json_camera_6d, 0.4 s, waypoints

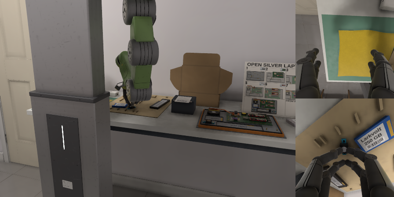R -82 25 1367, 16 90 40, -66 -20 72, 7, tips 18 -11 146, 18 11 145, -18 7 146, -18 -5 146. L -478 -123 1517, -1 96 26, 96 8 -28, 126, tips 18 74 147, 18 -74 147, -18 -74 147, -18 74 147. Base. Camera 1220, 1 -96 -26
{"right": {"position": [-0.082, 0.025, 1.367], "rotation": [-0.735, 0.379, -0.563, -0.659, -0.203, 0.724], "gripper": 0.007, "thumb": [0.018, -0.011, 0.146], "index": [0.018, 0.011, 0.145], "middle": [-0.018, 0.007, 0.146], "ring": [-0.018, -0.005, 0.146]}, "left": {"position": [-0.478, -0.123, 1.517], "rotation": [0.289, -0.251, 0.924, 0.957, 0.083, -0.277], "gripper": 0.126, "thumb": [0.018, 0.074, 0.147], "index": [0.018, -0.074, 0.147], "middle": [-0.018, -0.074, 0.147], "ring": [-0.018, 0.074, 0.147]}, "base": [0.000, 0.000, 0.000]}

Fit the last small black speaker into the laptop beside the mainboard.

{"right": {"position": [-0.081, 0.003, 1.360], "rotation": [-0.735, 0.378, -0.563, -0.659, -0.202, 0.724], "gripper": 0.000, "thumb": [0.018, -0.008, 0.144], "index": [0.018, 0.006, 0.143], "middle": [-0.018, 0.001, 0.143], "ring": [-0.018, 0.002, 0.143]}, "left": {"position": [-0.479, -0.123, 1.517], "rotation": [0.289, -0.252, 0.924, 0.957, 0.083, -0.277], "gripper": 0.126, "thumb": [0.018, 0.074, 0.147], "index": [0.018, -0.074, 0.147], "middle": [-0.018, -0.074, 0.147], "ring": [-0.018, 0.074, 0.147]}, "base": [0.000, 0.000, 0.000]}
